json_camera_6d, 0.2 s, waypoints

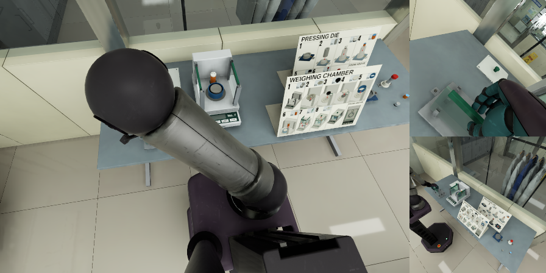R -207 -26 798, -2 39 92, -34 -87 36, 21, tips 15 29 124, 21 64 126, 4 65 126, -13 65 121, -27 68 110. Base. Camera 846, 0 -43 -90
{"arm": {"position": [-0.207, -0.026, 0.798], "rotation": [-0.940, 0.308, -0.149, -0.342, -0.867, 0.363], "gripper": 0.021, "thumb": [0.015, 0.029, 0.124], "index": [0.021, 0.064, 0.126], "middle": [0.004, 0.065, 0.126], "ring": [-0.013, 0.065, 0.121], "little": [-0.027, 0.068, 0.110]}, "base": [0.000, 0.000, 0.000]}

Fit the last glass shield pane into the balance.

{"arm": {"position": [-0.207, -0.024, 0.800], "rotation": [-0.938, 0.312, -0.149, -0.345, -0.865, 0.363], "gripper": 0.020, "thumb": [0.015, 0.029, 0.124], "index": [0.021, 0.064, 0.126], "middle": [0.004, 0.065, 0.125], "ring": [-0.013, 0.065, 0.121], "little": [-0.027, 0.068, 0.110]}, "base": [0.000, 0.000, 0.000]}
